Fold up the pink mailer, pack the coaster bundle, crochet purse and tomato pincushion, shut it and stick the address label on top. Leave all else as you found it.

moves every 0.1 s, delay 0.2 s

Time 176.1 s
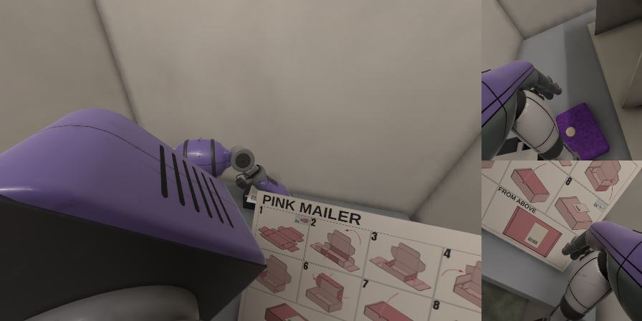C532 R583598228499600499536502593096t515488623i521604625m504607625r487607622e567585141 L531609336503599484400503502096t515512623i521396625m504394626r488393622e433558330 E566531

L507526493505499500500
L502525496506499499500
L499521497505500499500
L499515498503500500500
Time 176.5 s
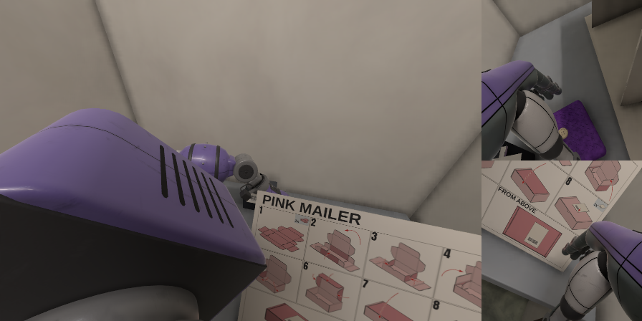C532 R583598228499600499536502593096t515488623i521604625m504607625r487607622e566585141 L533616334503599489400503502096t515512623i521396625m504394626r488393622e435556332 E566531

L500507499
hold
L500500500
hold
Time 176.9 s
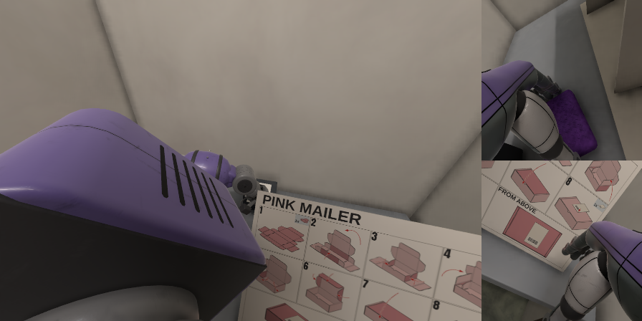C532 R583598228499600499536502593096t515488623i521604625m504607625r487607622e567585141 L533623333503600494400503502096t515512623i521396625m504394626r488393622e436556332 E566531

hold
Lt500495501i500501500m500501499r500501500
Lt500491502i500505501m500505500r500505500
Lt500491501i500504500
Lt500497500i500496499m500506500r500504500
Lt500499501m500505500r500504500
Lm500505500
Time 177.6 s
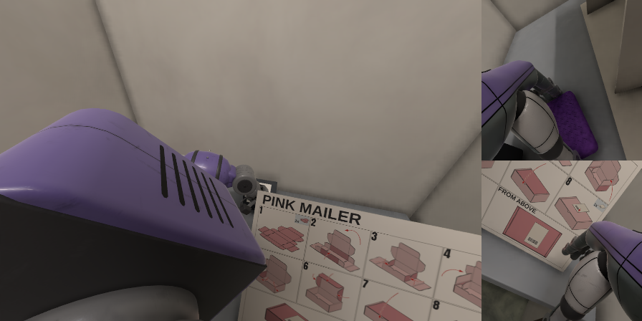C532 R583598228499600499536502593096t515488623i521604625m504607625r487607622e567585141 L533623333503600494400503502093t515507624i521401626m504398625r488397622e436556332 E566531

Lm500505500r500504500
Lt500497500i500501500m500501500r500503500
Lt500490502i500505501m500502500
Lt500483502i500508502m500503500
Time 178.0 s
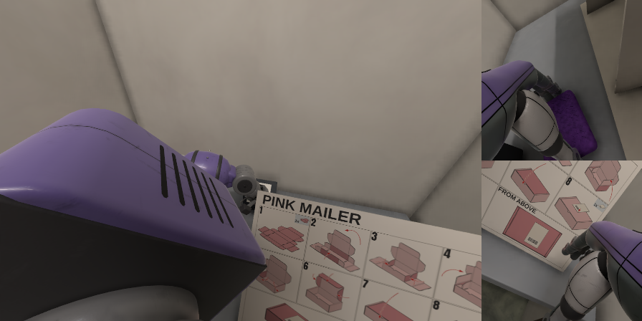C532 R583598228499600499536502593096t515488623i521604625m504607625r487607622e567585141 L533623333503600494400503502093t515507624i521396625m504402625r488401622e436556332 E566531

Lt500482502i500508502m500505500r500502500
L500496500i500508502m500508500r500503500
L500490501498500500500r500504501
L498480503496500500500t499485501
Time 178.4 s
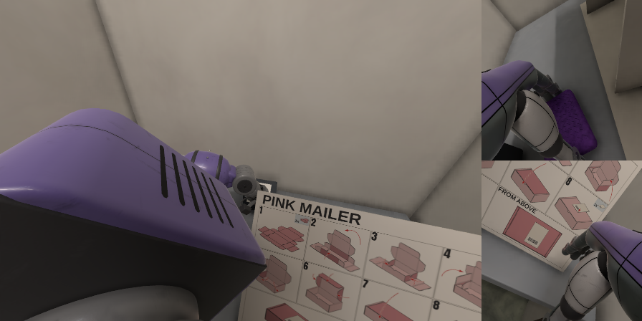C532 R583598228499600499536502593096t515488623i521604625m504607625r487607622e567585141 L533623333503600494400503502087t516503625i521400626m504401625r488401622e436556332 E566531

L495470505494500500500t498484501
L495475504495500500500r500503500
L497489502497500500500
hold
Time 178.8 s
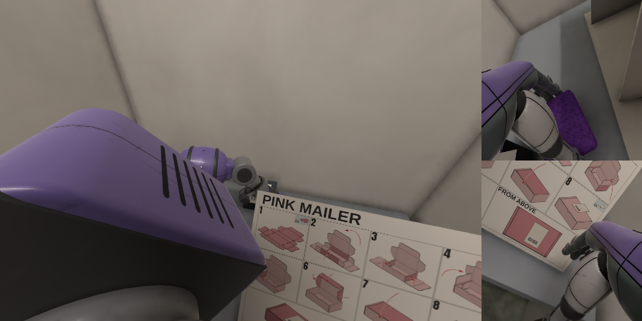C532 R583598228499600499536502593096t515488623i521604625m504607625r487607622e567585141 L532615334503599489400504502087t515503625i521401626m504402625r488402622e434557330 E566531

hold
hold
hold
hold
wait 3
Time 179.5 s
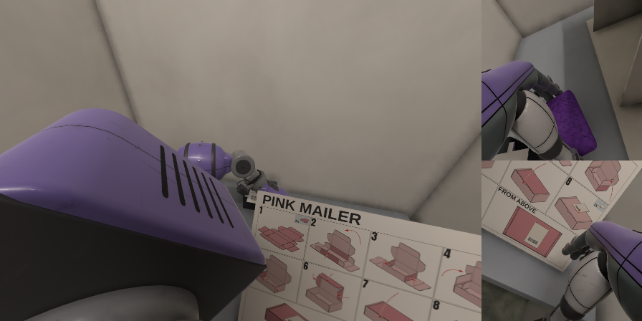C532 R583598228499600499536502593096t515488623i521604625m504607625r487607622e567585141 L531612334503599486400504502087t515503625i521401626m504403625r488402622e433558330 E566531

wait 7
L488485504498503500500
L475471507497505500500
L462471508498507500500e479511479
L455480507501508500500e478510476
L450488505503507500500
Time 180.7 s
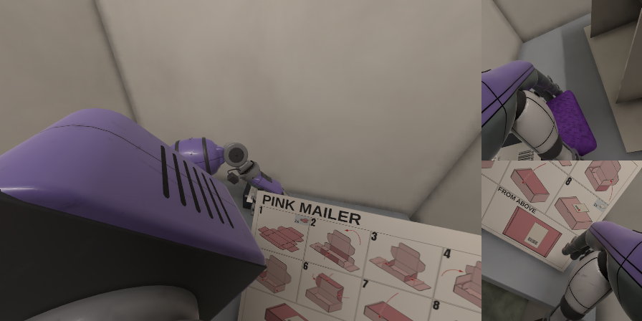C532 R583598228499600499536502593096t515488623i521604625m504607625r487607622e567585141 L524604336503599484400504506087t515503625i521401626m504403625r487402622e430560326 E566531

L447493501504505500500
L446496500504504501500
L447498499504503501500
L446499497503501500500i499506502m501507501r501504501
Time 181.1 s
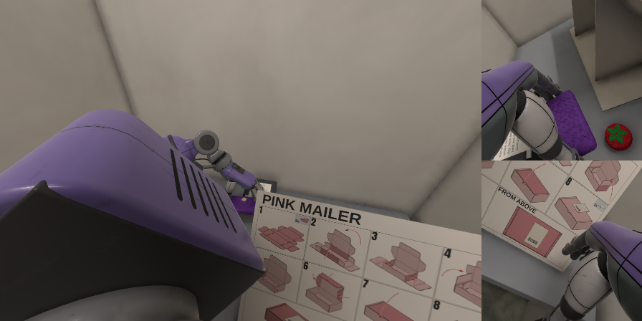C532 R583598228499600499536502593096t515488623i521604625m504607625r487607622e567585141 L502599338503599489401505515087t515503625i521401626m504403625r487402622e419566312 E566531

L447499495503499500500e482503459
L446500493502497501500e483499458
L448500491502496501500e486499458
L448500490502496501500r500502500e489499458
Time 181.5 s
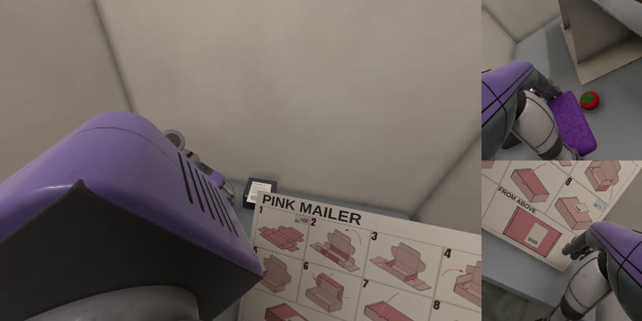C532 R583598228499600499536502593096t515488623i521604625m504607625r487607622e567585141 L479599337503600494401504516087t514504625i521400626m504403626r488403622e410570295 E566531

L447500490502496500500e492497461
L446500491502495500500
L448500492502494501500
L452500494501491501500
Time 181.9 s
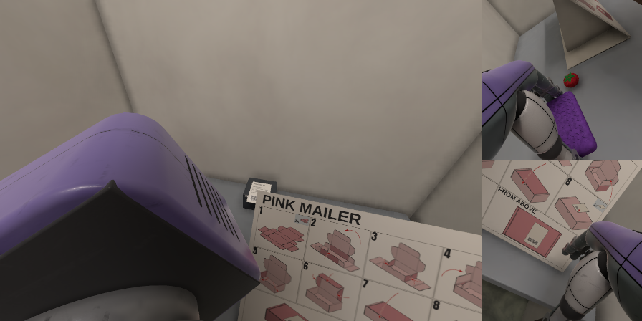C532 R583598228499600499536502593096t515488623i521604625m504607625r487607622e567585141 L456599333504600498401504510087t514504625i521401626m504403626r488403622e405569276 E566531

L456500496500487500500
L460500498500483500500
L460501499500481501500
L461500501500481501500
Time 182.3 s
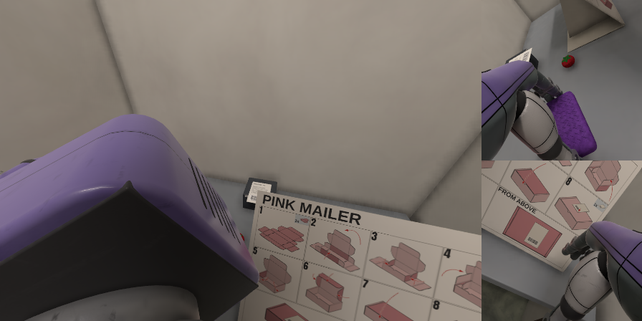C532 R583598228499600499536502593096t515488623i521604625m504607625r487607622e567585141 L436599331504600500400504493087t514504625i521401626m504403626r488403622e404568264 E566531

L463500503500482501500
L465500508500482501500
L468500513500482500500t501483502r500503500
L470500515500482500500
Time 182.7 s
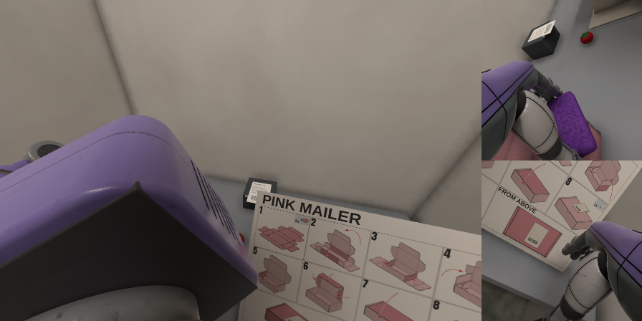C532 R583598228499600499536502593096t515488623i521604625m504607625r487607622e567585141 L419599332503600501406504466087t514504625i521401626m504403626r488403622e405567257 E566531

L470500516500482501500
L471500518500482501500
L471500520500481501500
L472500523500481501500
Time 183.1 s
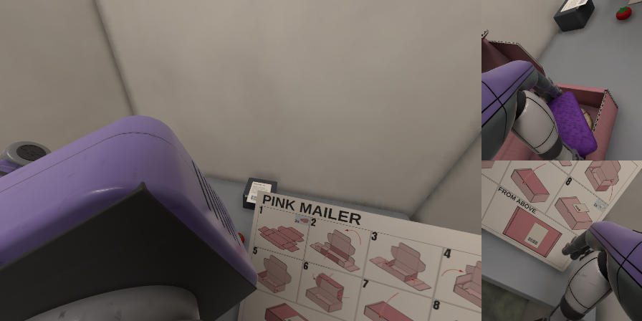C532 R583598228499600499536502593096t515488623i521604625m504607625r487607622e567585141 L406599339503600502419504441087t515504625i521401626m504403626r488403622e404565258 E566531

L473501526501482500500
L474504526501483500500
L477509524500484501500
L488526515500488501500
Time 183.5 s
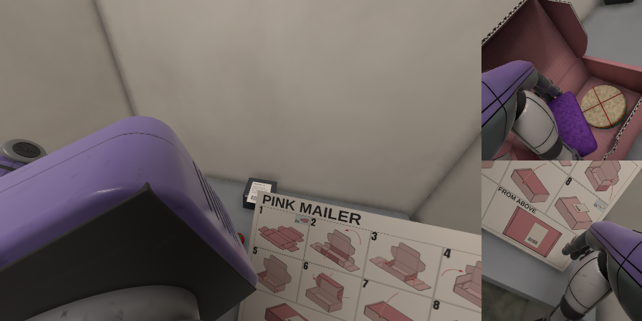C532 R583598228499600499536502593096t515488623i521604625m504607625r487607622e567585141 L393599349503600503439504421087t515504625i521401626m504403626r488403622e403563264 E566531

L497542507501493501500
L500543502
L501534501
L501525500
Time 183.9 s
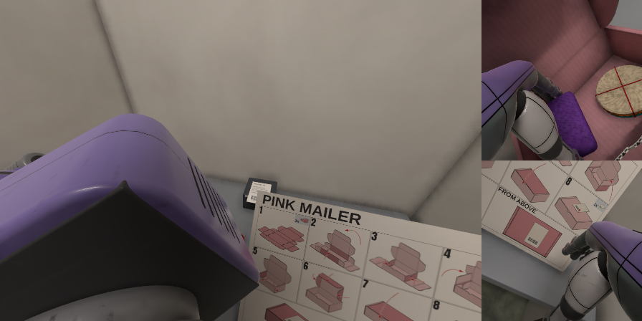C532 R583598228499600499536502593096t515488623i521604625m504607625r487607622e567585141 L389612355502600503451504413087t515504625i521401626m504404626r488403622e404568268 E566531

L501516500
L500508500
L500505500
hold
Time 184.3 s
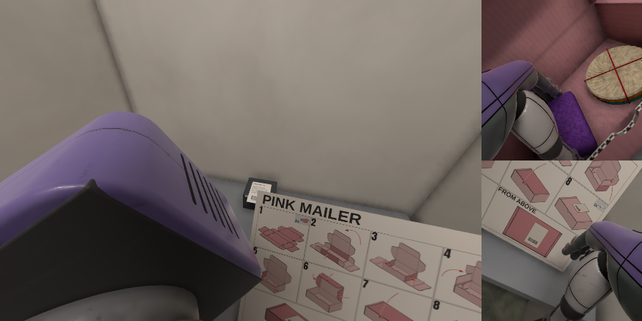C532 R583598228499600499536502593096t515488623i521604625m504607625r487607622e567585141 L389622355502600504451504413087t515504625i520401626m504404626r488403622e407573269 E566531

hold
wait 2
Lt500489502i500503501m500503500r500502500
Lt500498500i500501500m500501500r500501500
Lt500501500i500499500m500499500r500499500
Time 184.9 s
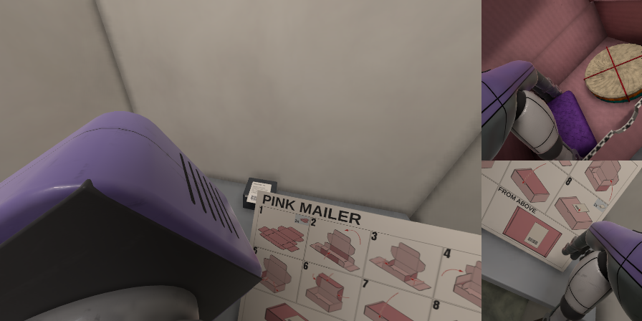C532 R583598228499600499536502593096t515488623i521604625m504607625r487607622e567585141 L389622355502600504451504413087t515504625i520401626m504404626r488403622e407574269 E566531

Lt500501500i500498499m500498500r500498500
Lt500501500m500497500r500497500
Lt500501500m500497500r500496500
Lt500502500m500497500
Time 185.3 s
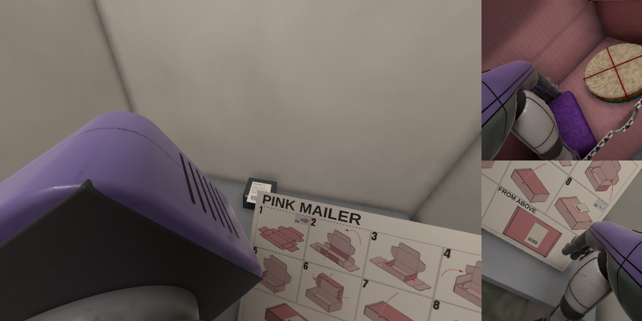C532 R583598228499600499536502593096t515488623i521604625m504607625r487607622e567585141 L389622355502600504451504413091t515507624i520400626m504402626r487402622e407574269 E566531

L500500500499500500500
hold
L500501500i501497499
hold
Li501496499
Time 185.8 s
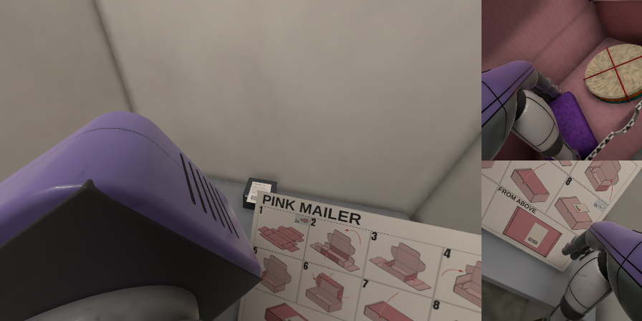C532 R583598228499600499536502593096t515488623i521604625m504607625r487607622e567585141 L389622355502600503451504413095t515510624i520401626m504399626r487399622e407573269 E566531

Lt500499500
hold
Li499500500
hold
Lt500501500i500501500m500497500r500496500
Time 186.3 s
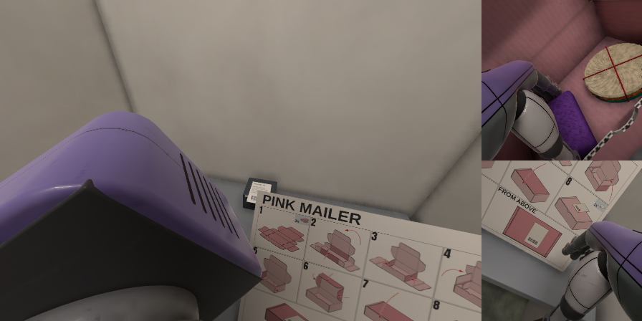C532 R583598228499600499536502593096t515488623i521604625m504607625r487607622e567585141 L389623355502600503451503413096t515509624i521397625m504399626r487399622e407574269 E566531

Lt500502500i501499500
hold
Li501496499m500499499
hold
hold
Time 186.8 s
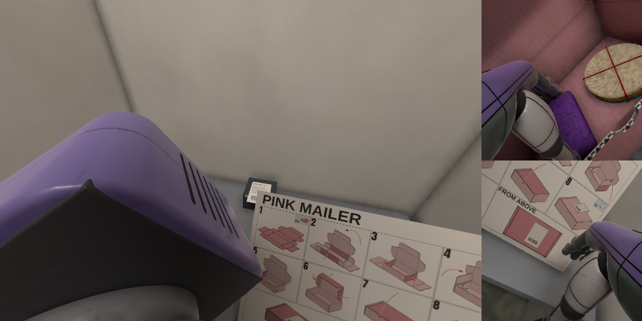C532 R583598228499600499536502593096t515488623i521604625m504607625r487607622e567585141 L389622355502600503451503413096t515511623i521399626m504396626r487395622e407573269 E566531

Lm500499500
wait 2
L500477498t500493501i500504501m500504500r500503500
L500454497t500488501i500509501m500510500r500509500
L500447494500502500500t500486501i500512500m500512500r500511500
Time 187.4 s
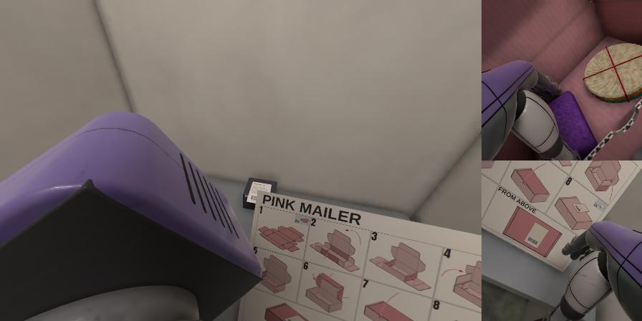C532 R583598228499600499536502593096t515488623i521604625m504607625r487607622e567585141 L389622355502600503451503413096t515511623i521396625m504395625r487395622e407573269 E566531

L502451491500505500500t500496500i500510499m500511500r500511500
L512469485500511500500t500496500i500502499m500505500r500504500
L522490479500516499500t500496500i500501500m500501500r500504500
L527498476500518499500t501483500i500507501m500503500
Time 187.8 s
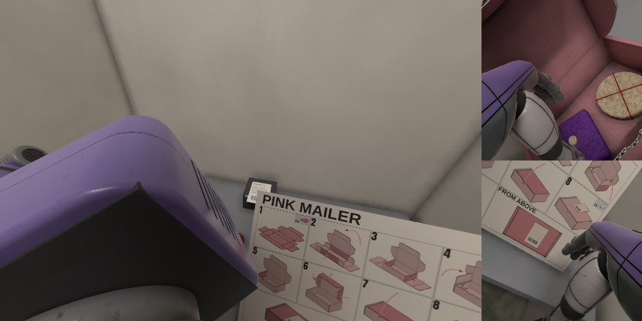C532 R583598228499600499536502593096t515488623i521604625m504607625r487607622e567585141 L389602352501600503448503415075t515498625i521409625m504407625r487406622e403564266 E566531

L528500476500519500500t500499500i500503500m500501500
L529500478499519500500i500500499m500502500
L531501480499519499500i500497500
L531501482500519499500i500498500
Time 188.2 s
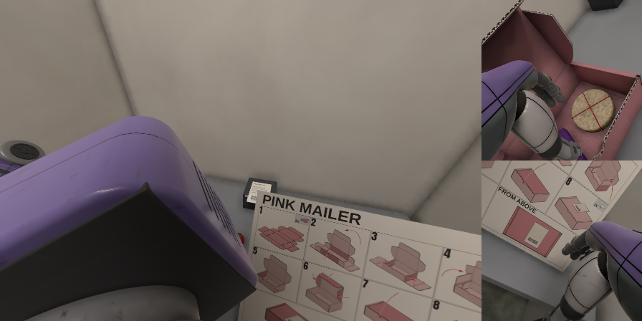C532 R583598228499600499536502593096t515488623i521604625m504607625r487607622e567585141 L400598343502600503428503430061t515488625i521414626m504410625r487410622e403564259 E566531

L532501484500519499500
L532501485499519499500
L532501487499519499500
L535500492500519500500
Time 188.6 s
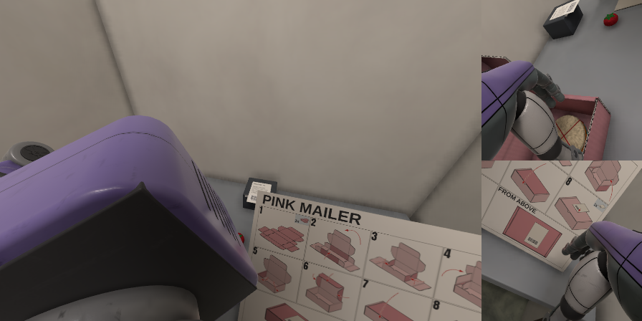C532 R583598228499600499536502593096t515488623i521604625m504607625r487607622e567585141 L414598334503600502411503454069t515495625i521411625m504411625r487410622e404566256 E566531

L538500498500519500500
L539500500499519499500
L539500500499518499500
L542501499500515499500
